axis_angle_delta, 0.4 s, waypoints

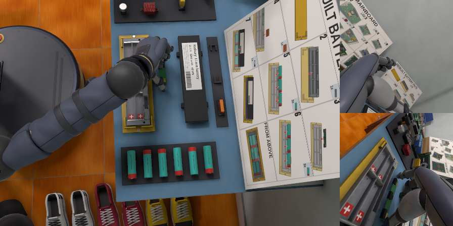R 581 -182 17, 49 4 -87, -3 100 3, 71, tips 15 -16 122, 21 107 124, 6 34 93, -10 40 66, -21 39 59. L 503 59 348, 46 -89 7, -89 -45 3, 96, tips 15 12 123, 21 -106 124, 4 -106 125, -13 -107 122, -28 -104 102. Base. Camera 538 -544 808, 7 28 -96, 100 -3 7

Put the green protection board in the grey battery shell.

right position: 0.3 0.1 1.1; rotation: -0.05 1.00 -0.02 25.9; gripper: 7.2; thumb: 0.0 0.1 0.0; index: 0.0 0.2 0.0; middle: 0.0 0.0 0.0; ring: 0.0 0.0 0.0; little: 0.0 0.0 0.0
left position: 0.0 0.0 0.0
base: 0.0 0.0 0.0
